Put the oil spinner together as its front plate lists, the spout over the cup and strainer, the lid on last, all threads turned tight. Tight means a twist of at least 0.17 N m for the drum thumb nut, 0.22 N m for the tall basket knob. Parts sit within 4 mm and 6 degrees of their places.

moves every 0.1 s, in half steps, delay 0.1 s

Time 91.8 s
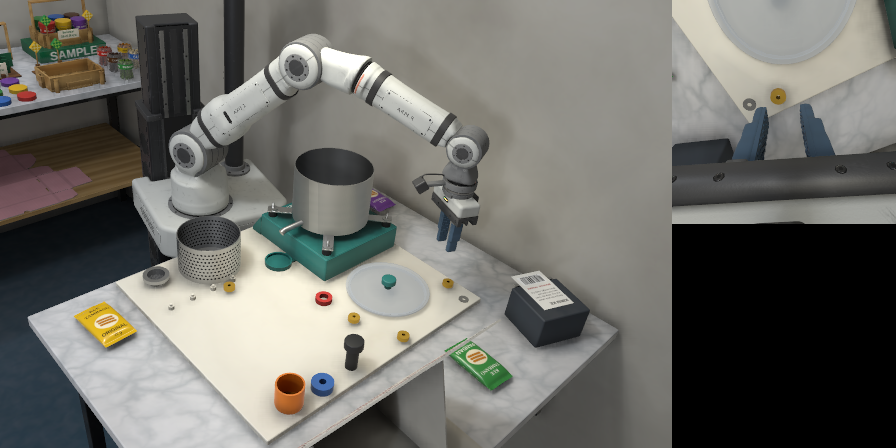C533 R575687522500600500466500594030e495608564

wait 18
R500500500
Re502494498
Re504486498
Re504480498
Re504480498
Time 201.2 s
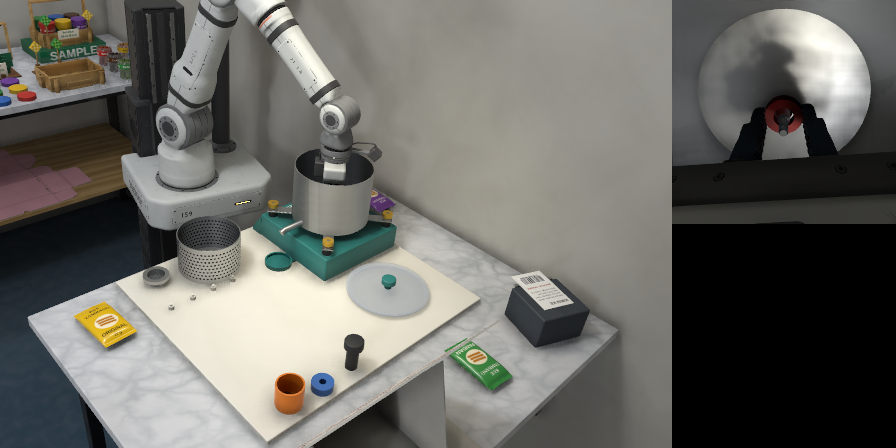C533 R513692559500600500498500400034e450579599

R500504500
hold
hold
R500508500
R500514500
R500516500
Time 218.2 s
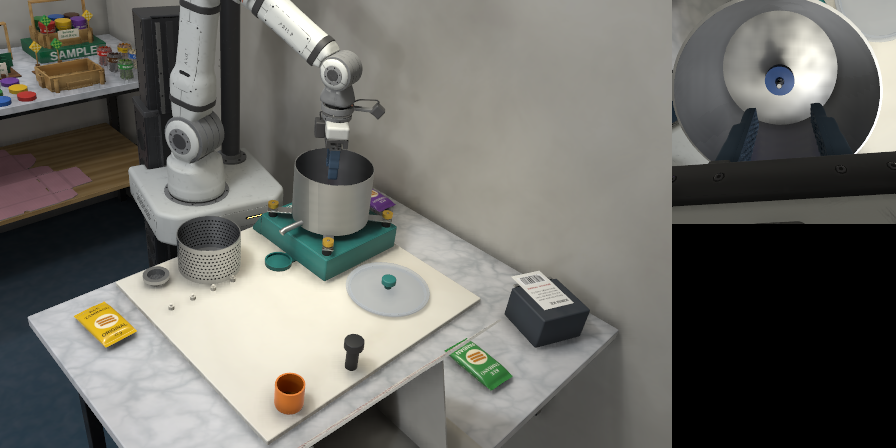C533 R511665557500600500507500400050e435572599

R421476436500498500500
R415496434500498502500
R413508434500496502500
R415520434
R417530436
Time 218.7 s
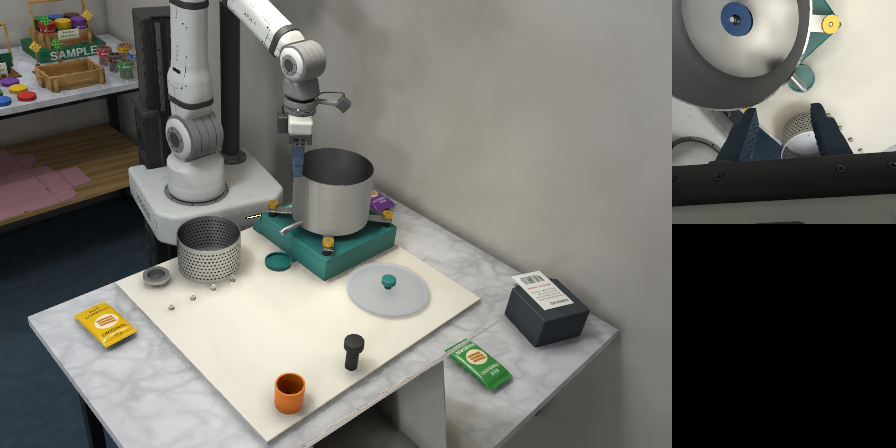C533 R490659541500600500509500400050e428572603

R419540436500498502500
R421548438500496502500
R425554439
R426558441498498500500
R428564443
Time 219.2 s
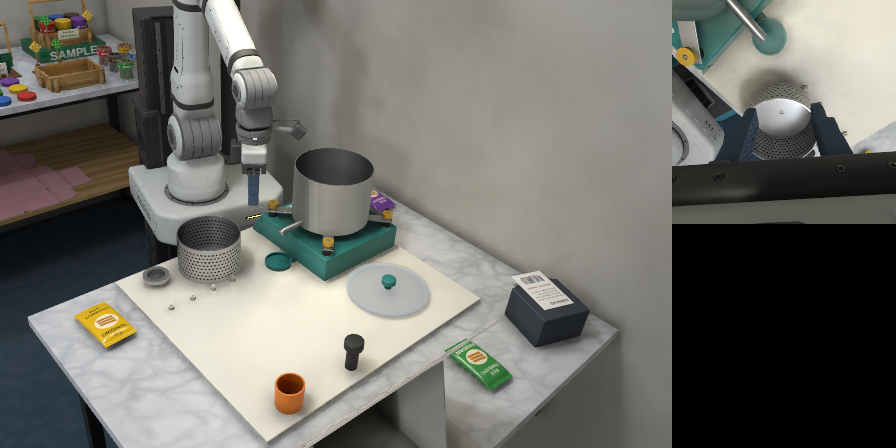C533 R469669524500600501512501401050e430572598

R430568446500498502500
R437564452500498502500
R450554462
R467536476498498500500
R485518488
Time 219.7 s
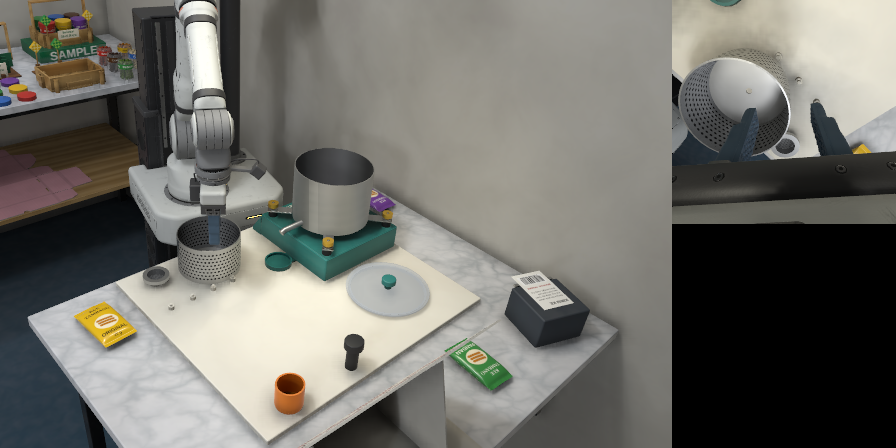C533 R453685511500600501513501401050e432573585

hold
hold
hold
R498522502500500502476
R496542504
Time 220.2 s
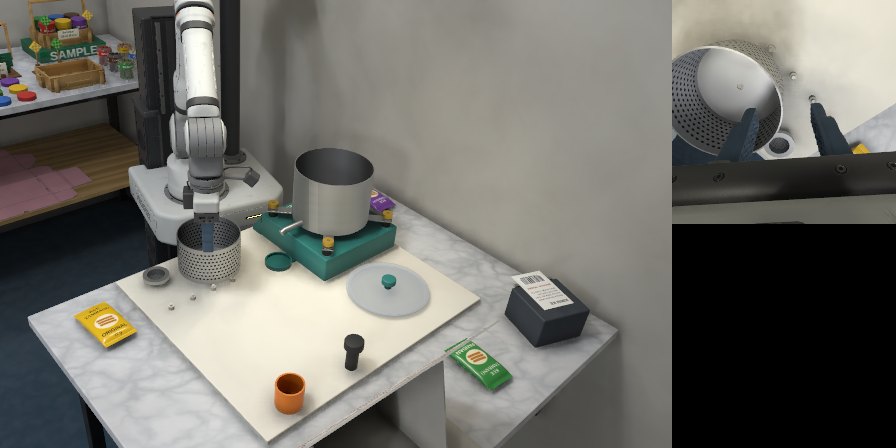C533 R451687510500600500514500401050e432574583

R496552504500500500500
R498544502
R500526500
hold
hold
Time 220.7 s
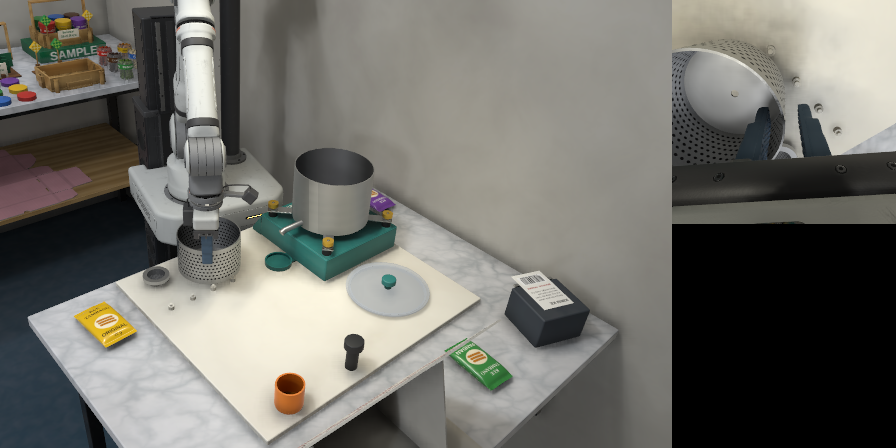C533 R450697510500600500514500401026e434575576

hold
R500500500500500500474
hold
hold
hold
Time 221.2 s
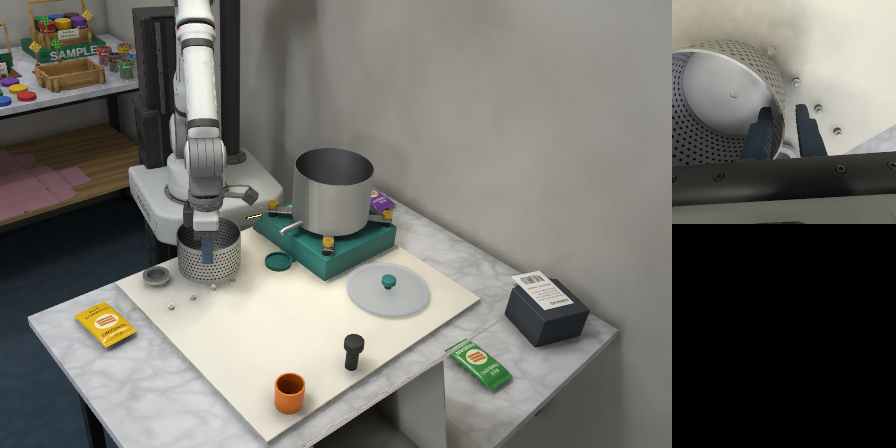C533 R450698510500600500514500401018e434575576

hold
hold
hold
hold
R500480500
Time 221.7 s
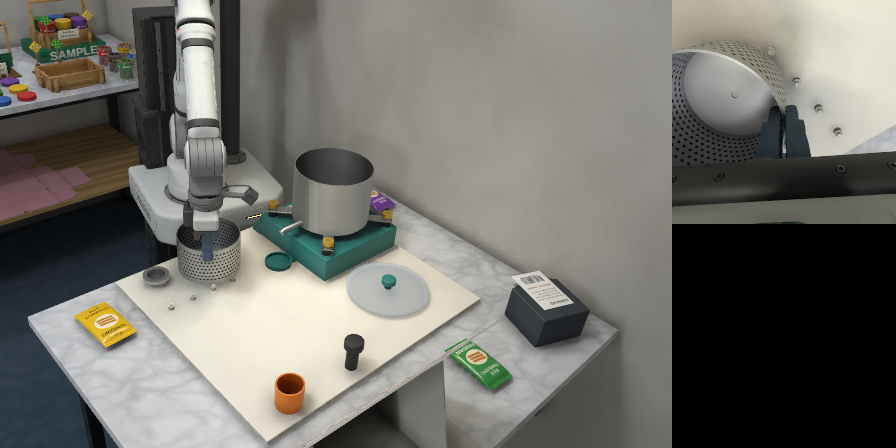C533 R450698510500600500514500401003e434575576

R500456500
R500424502
R500402500
R504390500
R508390503
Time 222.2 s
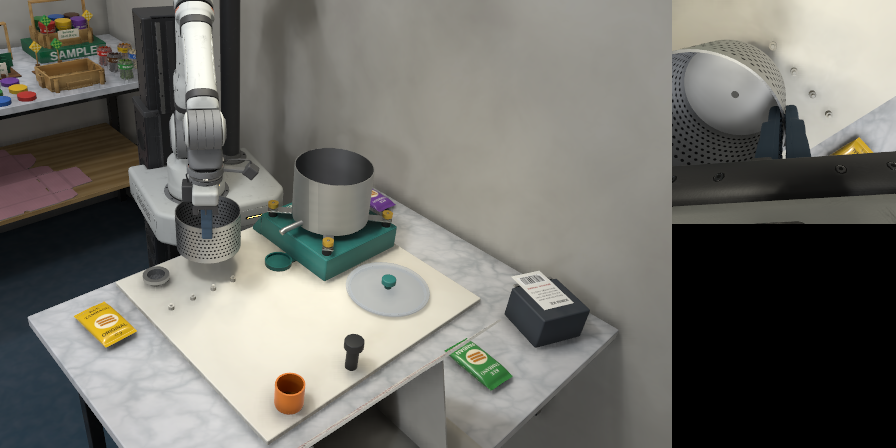C533 R450680510500600500514500401003e432573586

R523394511
R540400519
R559414529
R572426537
R580436539
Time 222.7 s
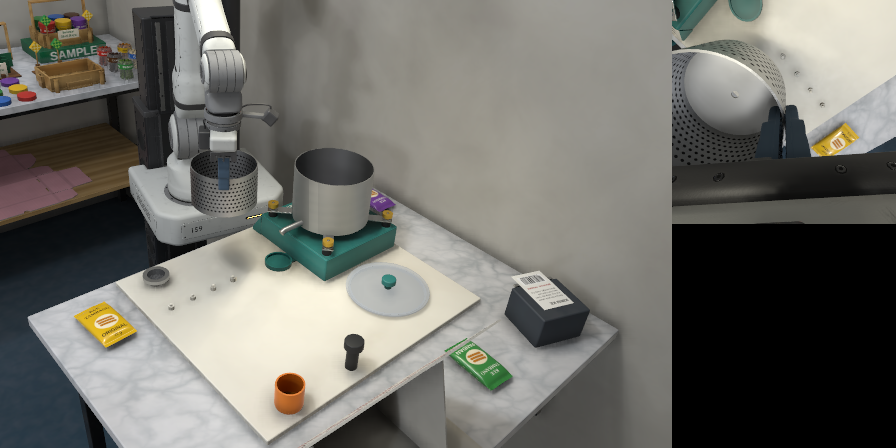C533 R460655515500600499514499401003e429572599

R584440542
R588444542
R589448545
R591452545
R591456545
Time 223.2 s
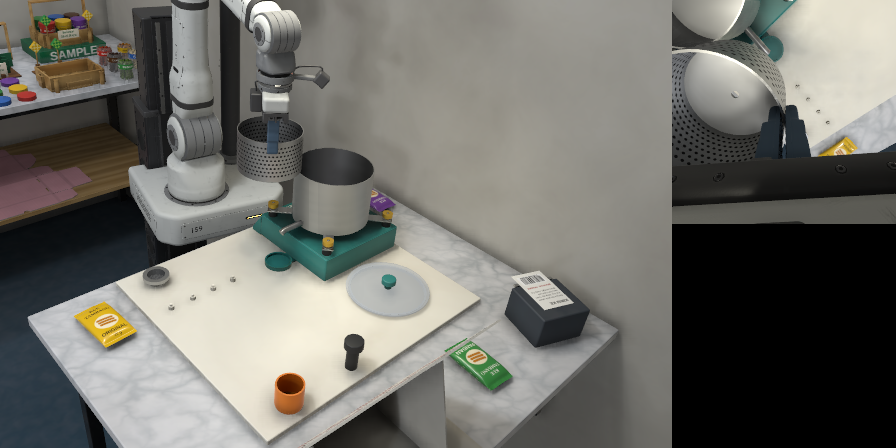C533 R483639527500600499513499401003e428572602

R593460545
R597466547
R599478548
R593496545
R571540534
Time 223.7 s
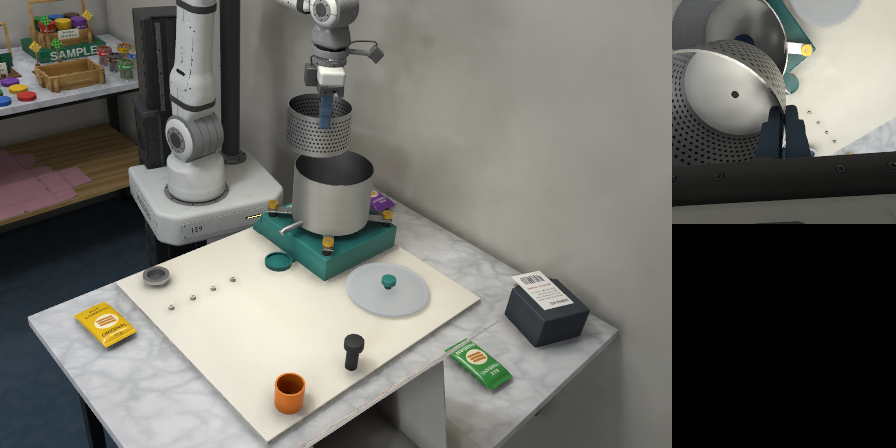C533 R507631539500600499513499401003e434572598

R544580521
R519606510
R506608503
R500594500
R500570500
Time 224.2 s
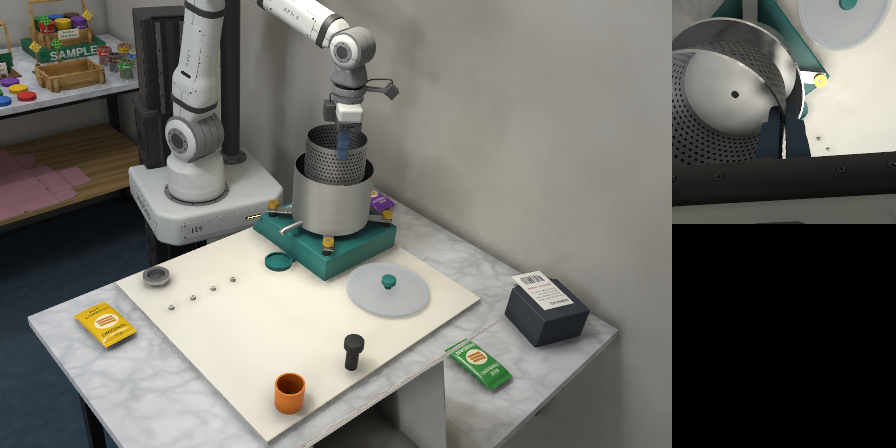C533 R516653543500600499514499401003e440573594

R498538502
hold
hold
hold
R502516498
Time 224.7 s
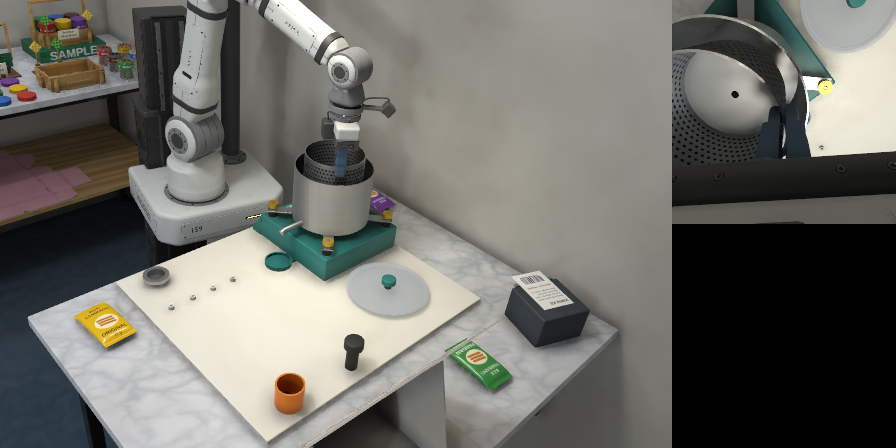C533 R516660543500600500514499401003e442573593

R502532496
R500532498
R498520500
R498512502502500500500
R500510500
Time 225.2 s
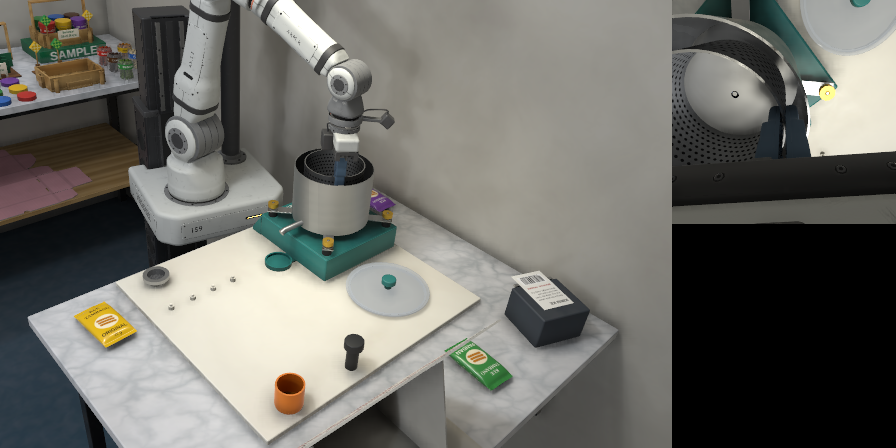C533 R516667542500600499514499401003e444574591

R500506500
hold
hold
hold
R500506500
R500516500
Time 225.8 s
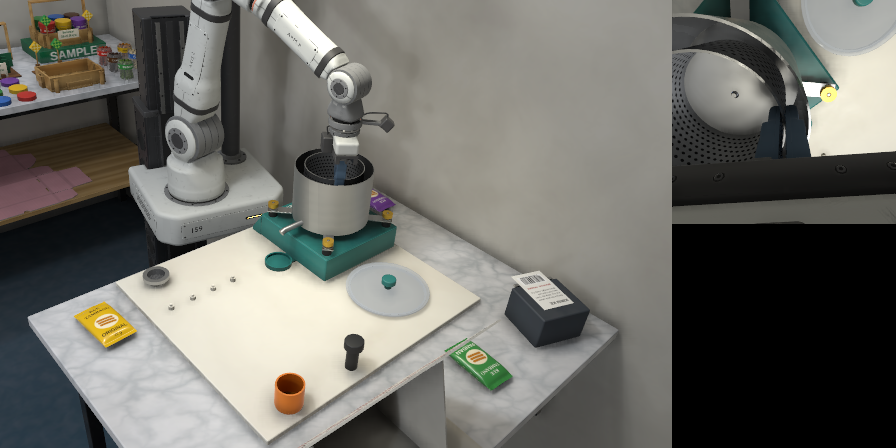C533 R516668542500600500514500401003e445574591

R500518500
R500512502
hold
hold
R500502500
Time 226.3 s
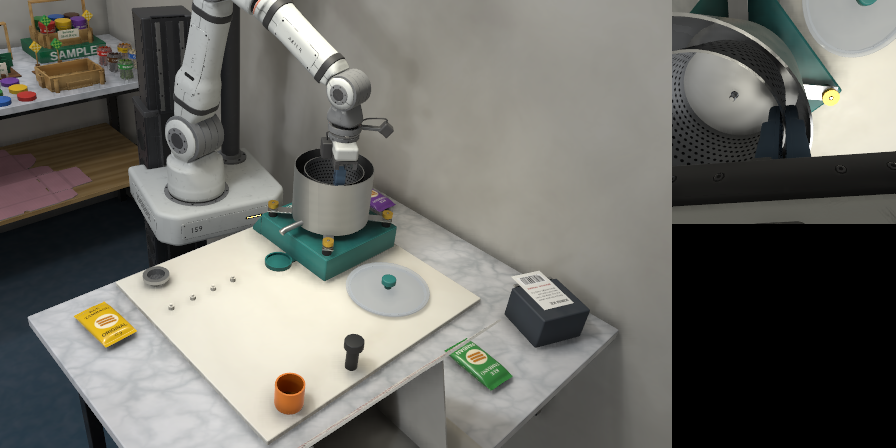C533 R516671543500600500514500401003e446574590

hold
R500498500
hold
hold
R500498500502500500500
R500500500500500500510
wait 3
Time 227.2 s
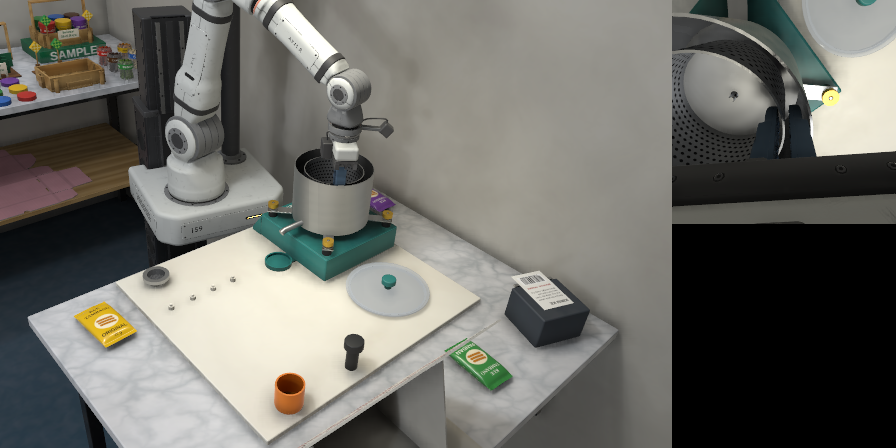C533 R516671543500600500514500401013e446574590

hold
R500486500
R500466500
R500454500
R500454500
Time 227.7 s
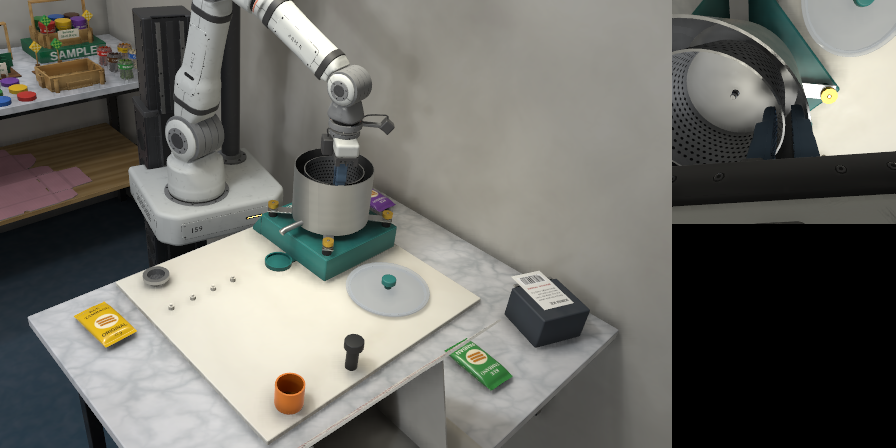C533 R516668542500600500514500401013e445574591

R500470500
hold
R500498500
hold
R500498498500500500539
R503498478500492500500
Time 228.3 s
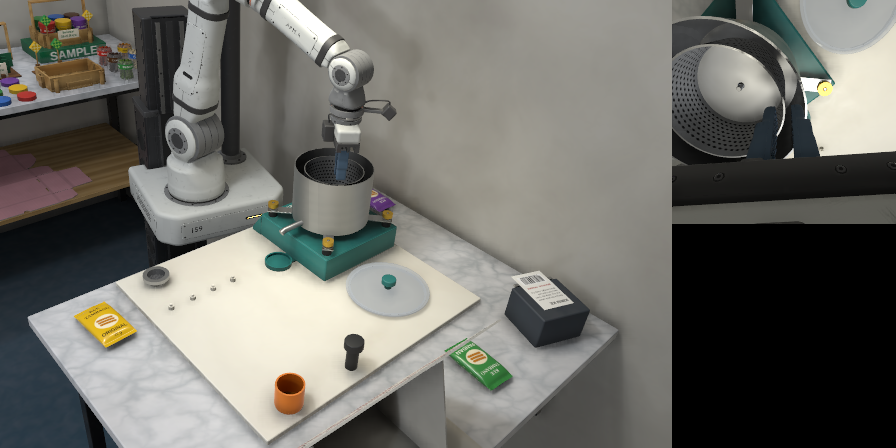C533 R516661542500600500514500401013e443573592

R506496452500482500500
R509496423500472500500
R511496403500466500500
R512502393500462500500
R513508391500460500500
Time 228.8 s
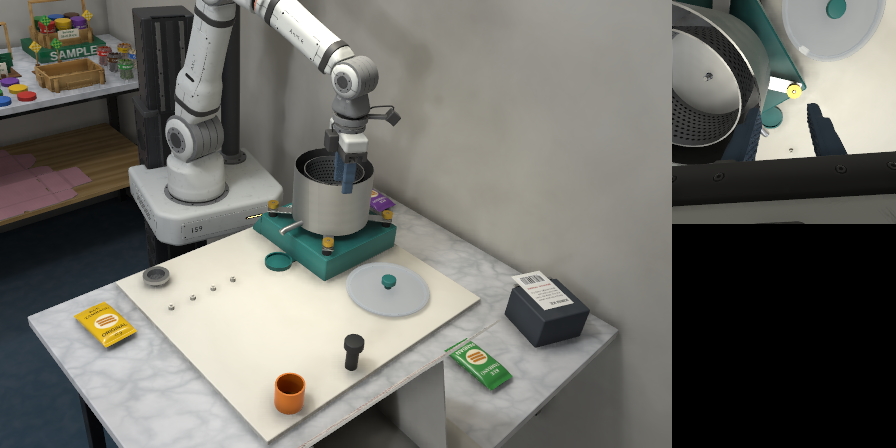C533 R518660528500600500531500405048e449576585

R512516393498462500500
R510522394498462500500
R510528396500462500500
R512534397500464500500
R511542401498464500500
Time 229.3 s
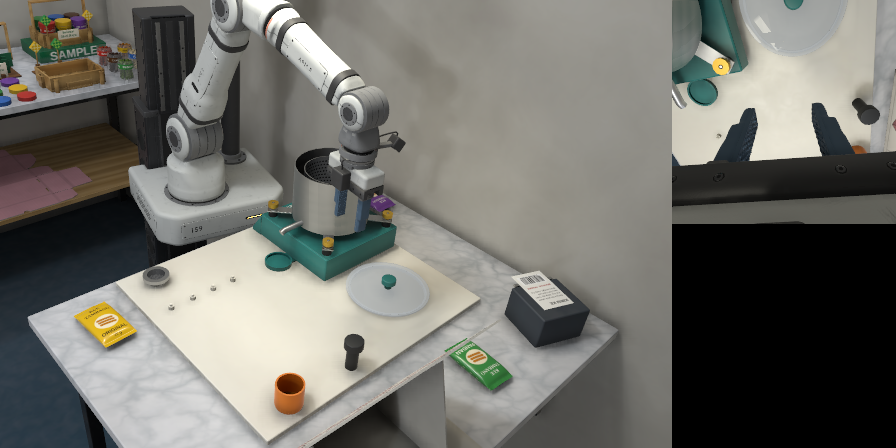C533 R520665499500600501563501422052e460584566

R511548405498464500500
R511554407500466498500
R511560409500468498500
R510566413498470500500
R510566417498470500500
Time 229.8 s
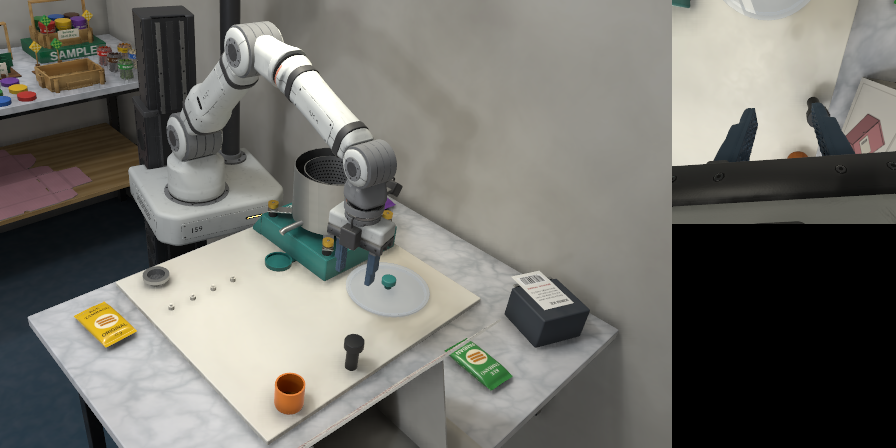C533 R523678474500600501584501445052e469600546

R508558428498474500500
R506546444498480500500
R504526468498488500500
hold
hold
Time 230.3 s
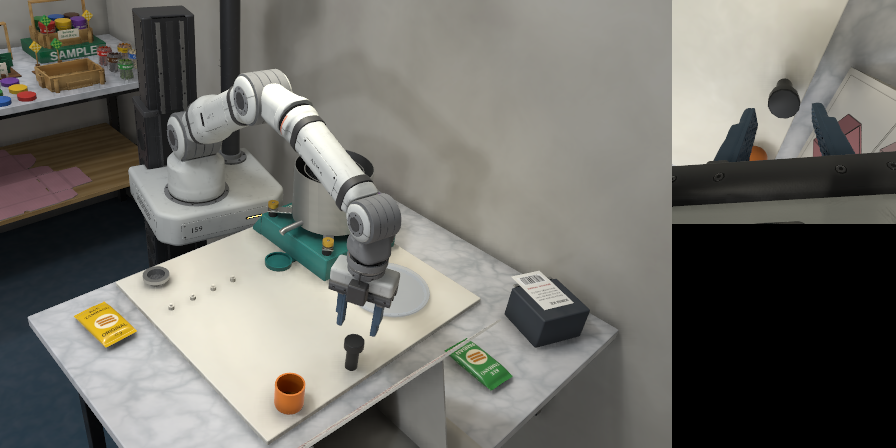C533 R525691458499600500593501463052e475617533

hold
R500524500
R498548500
R498558502
R500546502
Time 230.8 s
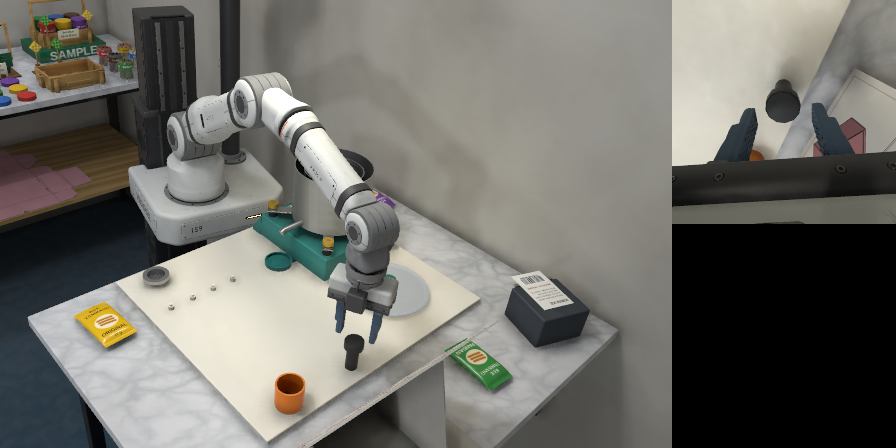C533 R525697457499600500593500464052e475618532

R500526502
hold
hold
hold
R500500500500500500478
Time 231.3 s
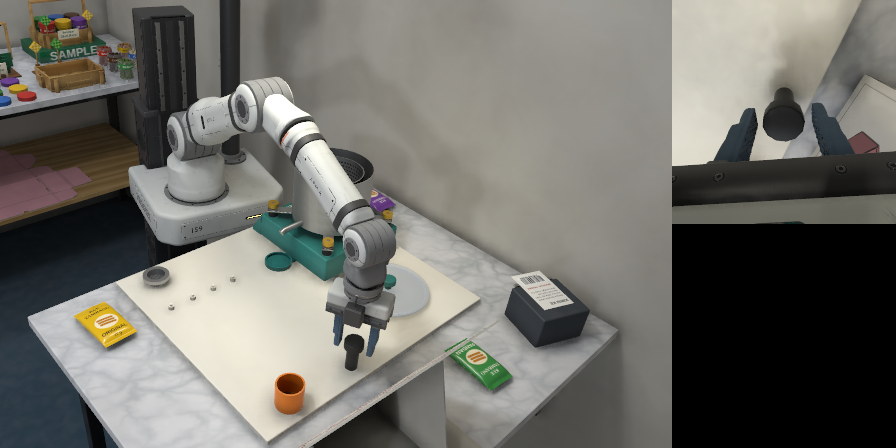C533 R525703457500600500593500464052e475620532

hold
hold
hold
hold
hold
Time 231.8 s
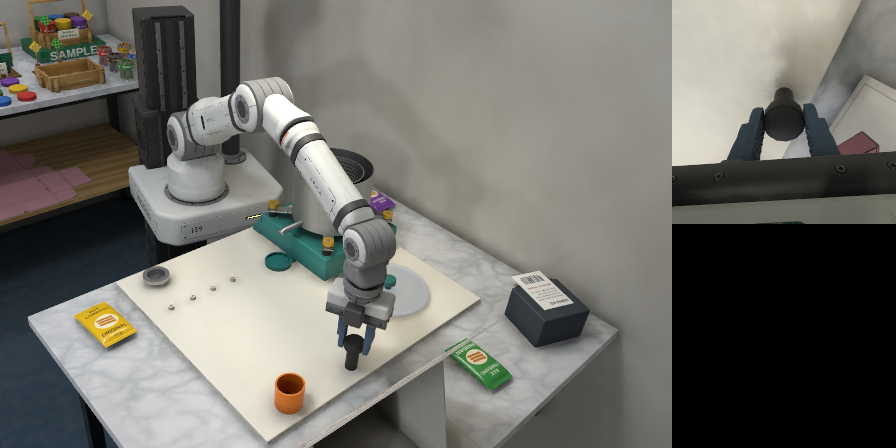C533 R525703457500600500593500464036e475620532

R500500500500500500494
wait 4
R499474508
R498448520
R495426544500498500500
R492422566500496500500
R491422577500496500500
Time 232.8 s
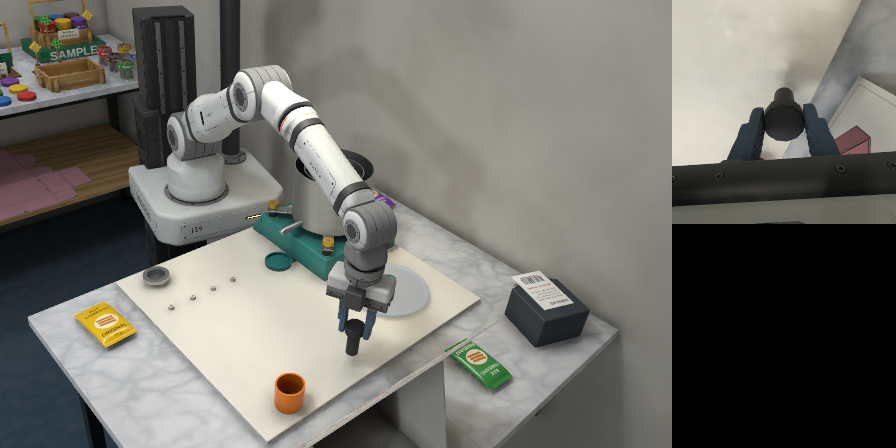C533 R525694461500600500594500465036e474613536

R491424581502496500500
R491426581502496500500
R491428581502496500500
R490428585500496500500
R488432587502496500500
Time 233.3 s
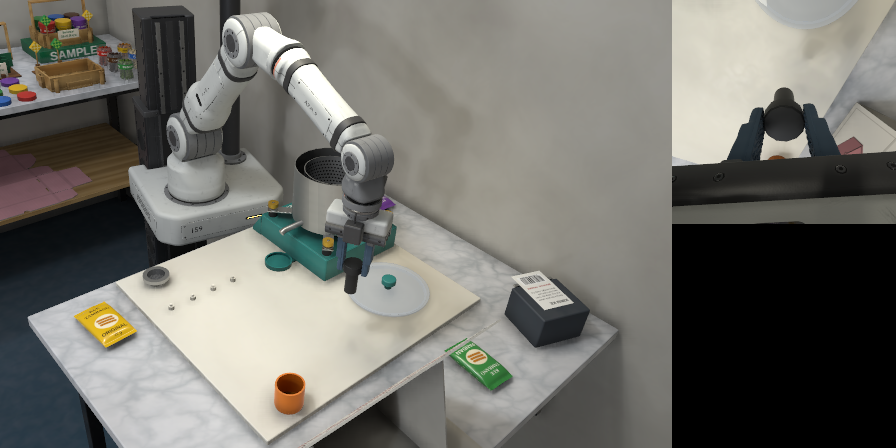C533 R522674482500600500595500468036e466594554

R490436589502496500500
R489442591502496500500
R489446593500494500500
R489450597500494500500
R487454599
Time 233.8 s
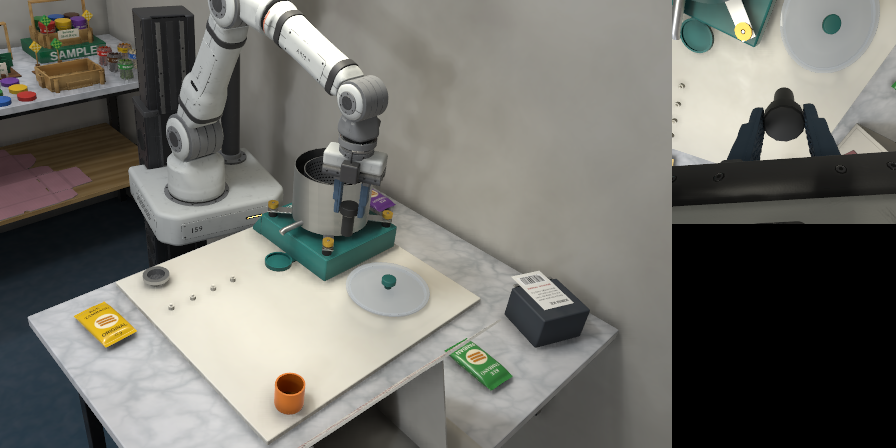C533 R519658506500600500596500472036e457581572

R488460601502496500500
R488466601502494500500
R488470603502494500500
R488476605502496500500
R488484605500496500500
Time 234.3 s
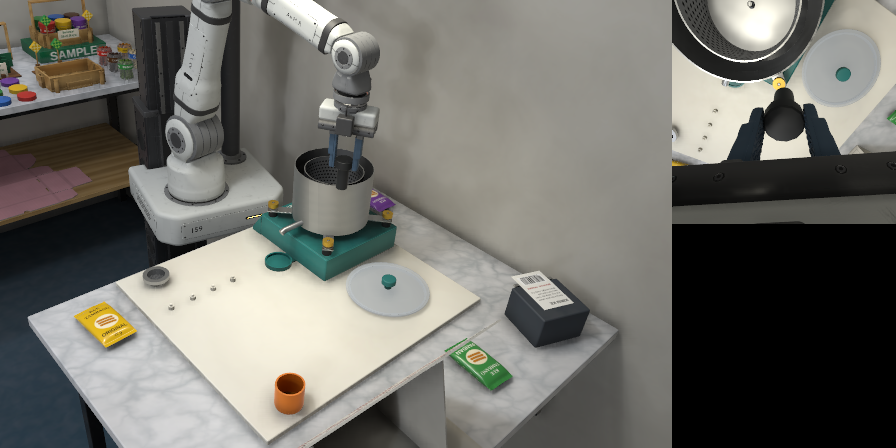C533 R516648533500600500597500477036e444574590

R488506601500494500500
R489532593
R493566564502496500500
R496588532
R499586510
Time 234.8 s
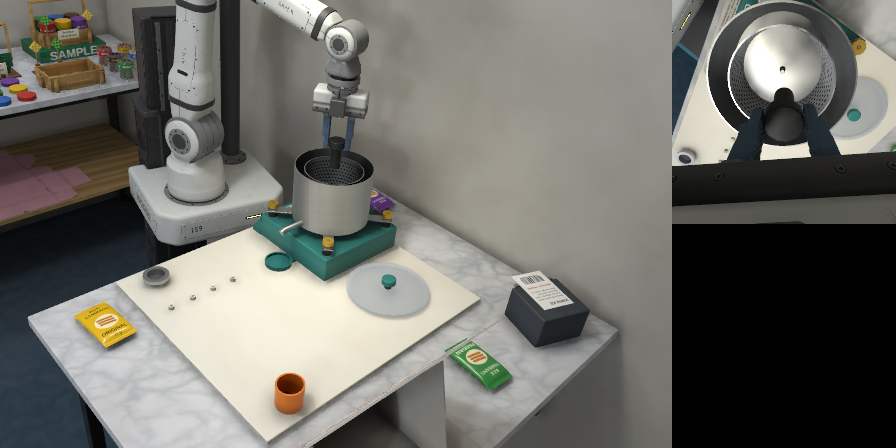C533 R513651557500600499598500480036e434572600

R500568502
R500536500
R500512500
hold
hold
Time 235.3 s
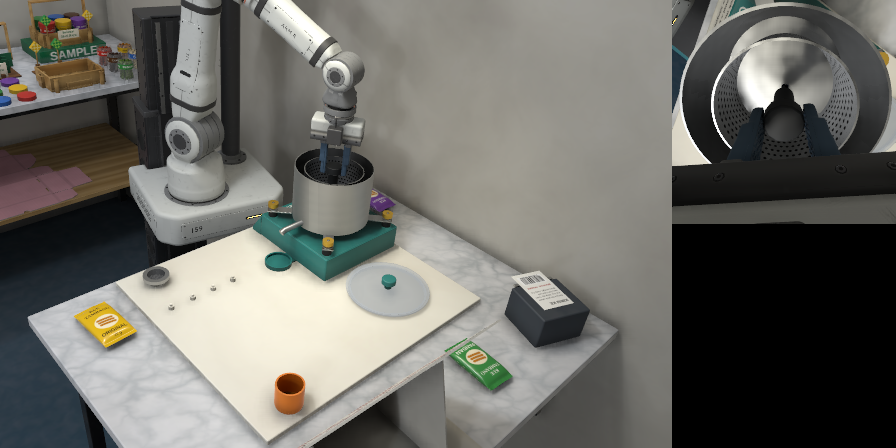C533 R513668559500600500598500481036e437572598

R500510500
R502522500
R502522500
R502516500
hold
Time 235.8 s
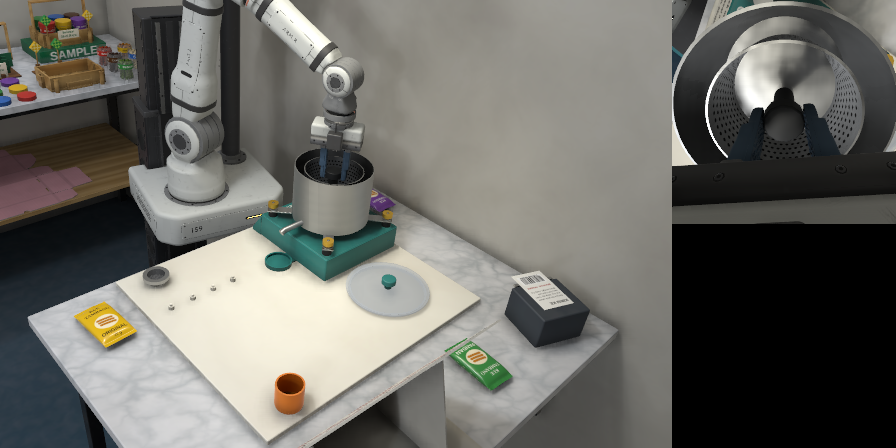C533 R513672559500600500598500481036e439572597

hold
hold
R500504500
R500510500
R498510500500504500500
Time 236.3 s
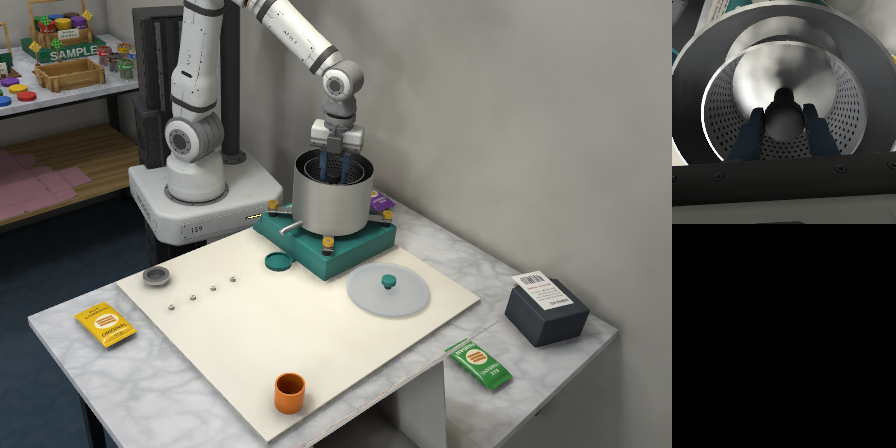C533 R514673559500600500598500481036e439573597

R498508500500508500500
R500504500500518500500
R500502500500528502500
R498500500500534502500
R498500500500532502500
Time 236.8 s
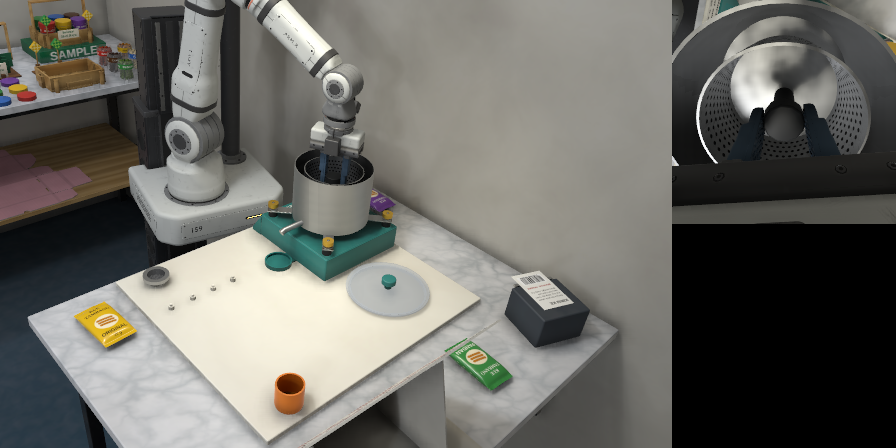C533 R514675559500600500594500466036e440573596

R498500500500522502500
hold
hold
R505500513500500502510
R510500521
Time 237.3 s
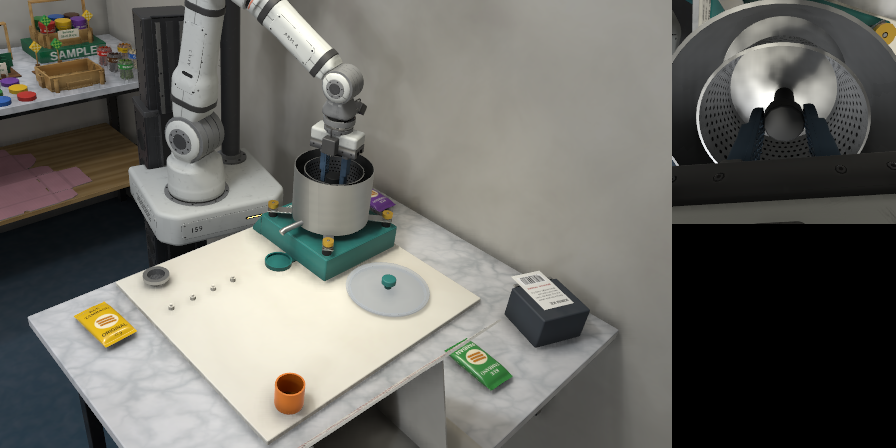C533 R514675559500600500589500454036e440573596

R504500519
R492500503
R477500469
R479500457502500500492
R495500475500500500500
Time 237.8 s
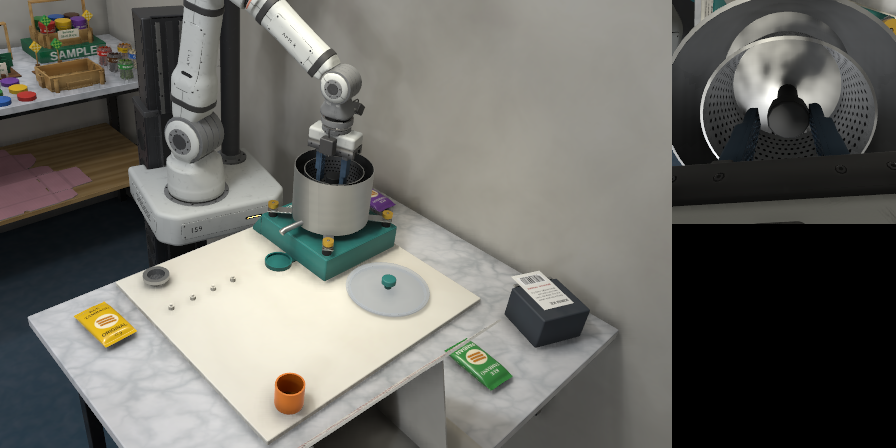C533 R512675558500600500589500454046e440573597

R512498497
R525500527
R527500543
R520500539
R506500519
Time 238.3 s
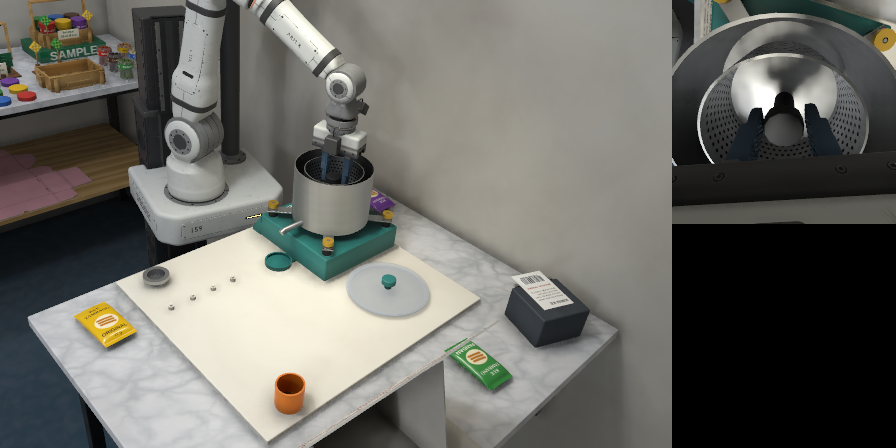C533 R515675561499600500589501454039e441573596

R485500488
R472498467
R473500459
R482500468
R502498496
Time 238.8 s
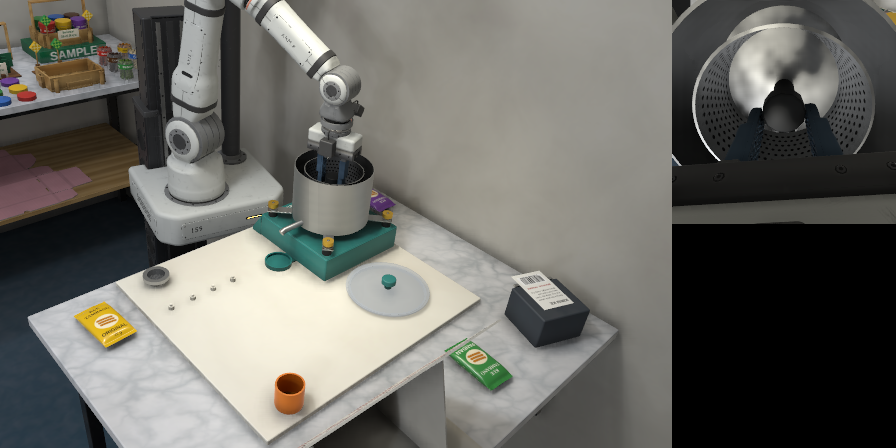C533 R512675556500600500589500454039e440573596

R522500523
R528500539
R523500541
R508500521
R488500497
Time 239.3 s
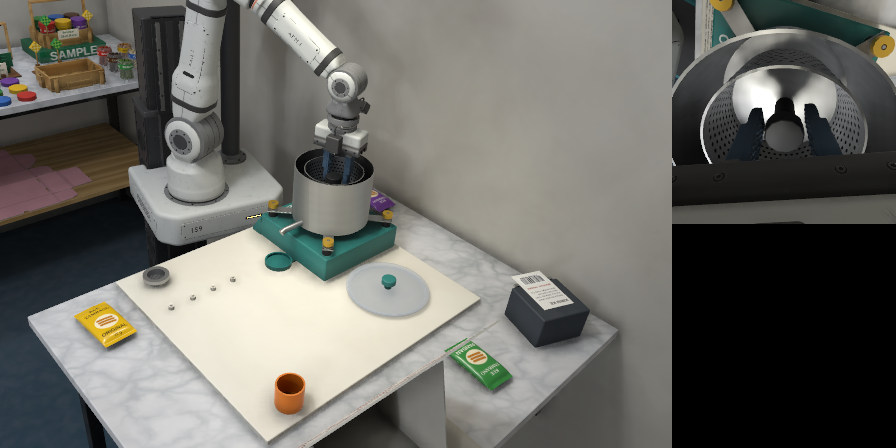C533 R516675563499600500589500454038e441573596

R473500469
R471500456
R480500465
R497500488
R518500518
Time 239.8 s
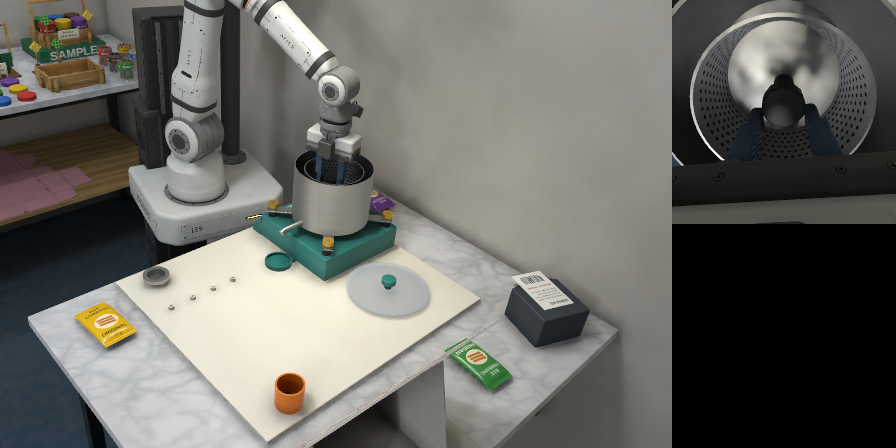C533 R512675555500600500589500454038e440573596

R528500537
R523500541
R513500530
R492500501
R475500473
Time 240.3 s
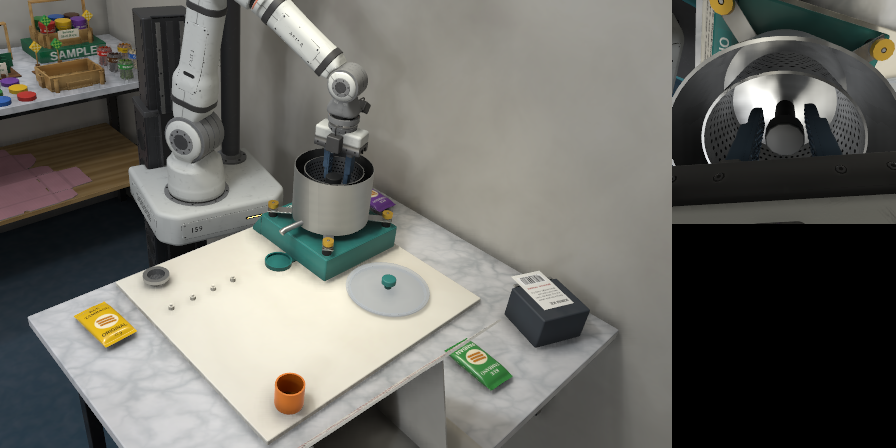C533 R516675563499600500589500454038e441573597

R473500459
R476498461
R494498483
R513500510
R526502533
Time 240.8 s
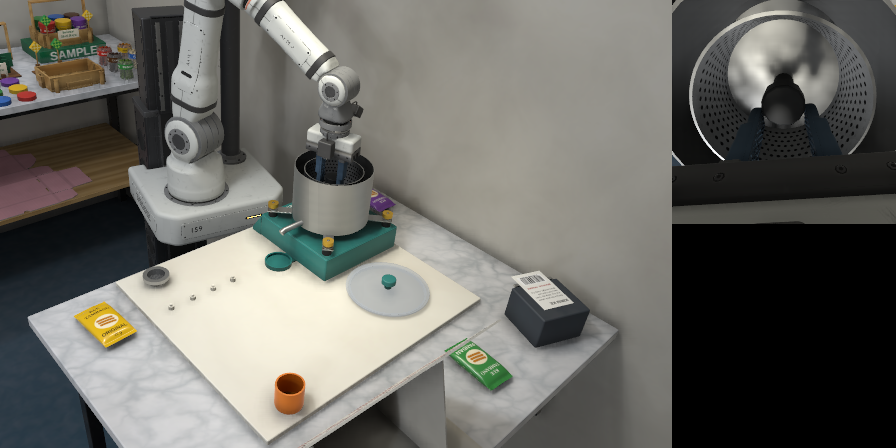C533 R512675556500600500589500454038e440573596

R527500543
R514500532
R497500508
R478500479
R471500458
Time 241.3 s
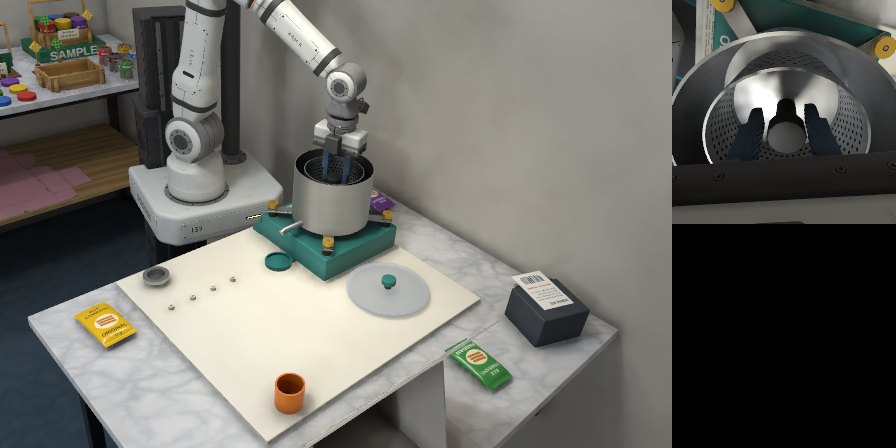C533 R515675562500600500589500454039e441573597

R474500461
R489500477
R509500507
R525500529
R522500535
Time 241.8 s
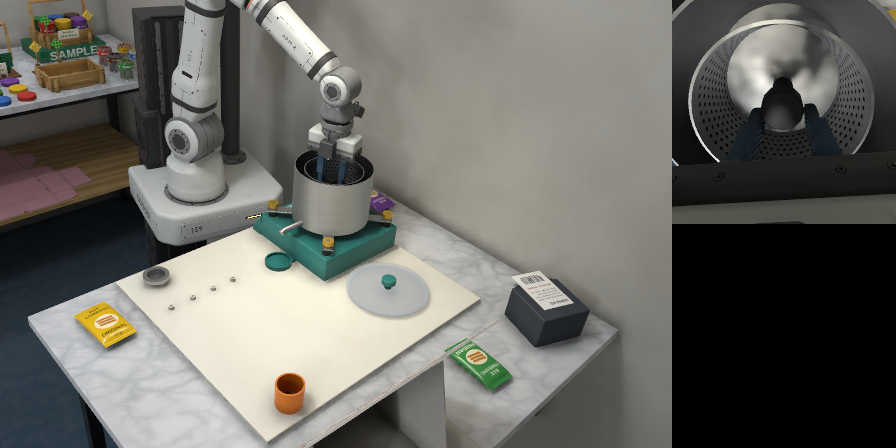C533 R513675557500600500589500454039e441573596

R513498528
R504498517
hold
R500500500
hold
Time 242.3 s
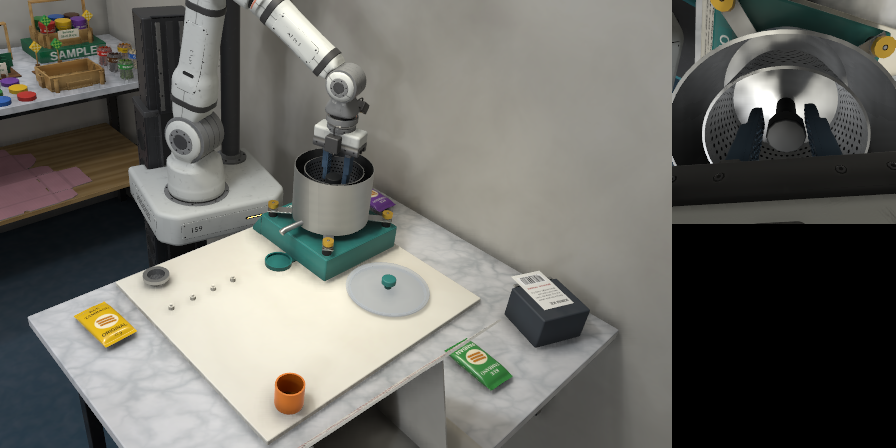C533 R515675562500600500589500454038e441573597

hold
R493500493
R485500486
R477500469
R474500461
R487500474
